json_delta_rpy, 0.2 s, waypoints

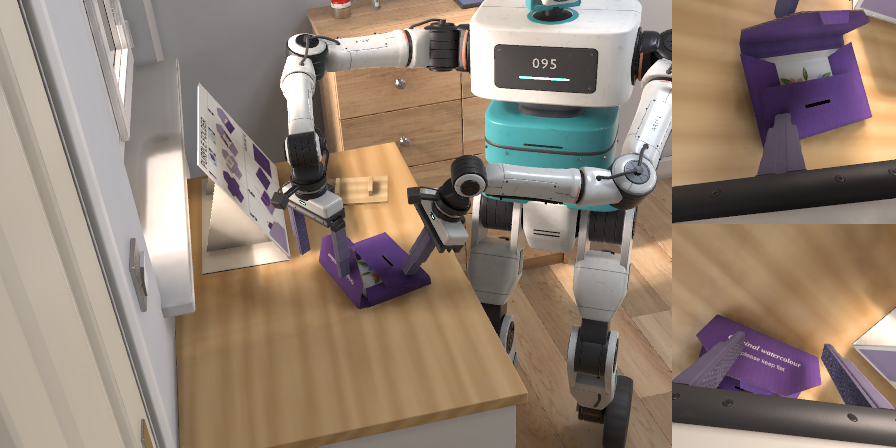R 505 -368 66, -6 1 -100, -44 -90 2, 110. L 452 -203 34, 1 -48 -88, -72 -61 33, 0. Base. Camera 1782 284 1064, -76 -36 -54, -37 92 -10

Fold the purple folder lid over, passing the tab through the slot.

{"right": {"position": {"x": 3.7, "y": -9.3, "z": -40.0}, "rotation": {"roll": -1.2, "pitch": 0.8, "yaw": -4.7}}, "left": {"position": {"x": 1.4, "y": 3.2, "z": -9.9}, "rotation": {"roll": 0.9, "pitch": 0.4, "yaw": 0.4}}, "base": {"forward": -0.3, "left": 0.1, "turn_left": 0.0}}
